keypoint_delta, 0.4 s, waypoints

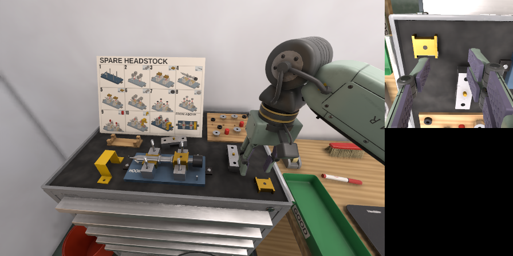R 161 303 241, 0 100 0, -100 0 6, 50. Base. Camera 1348, 0 61 80, 100 0 0

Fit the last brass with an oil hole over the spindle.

R540533491502499499502500499 B500500500
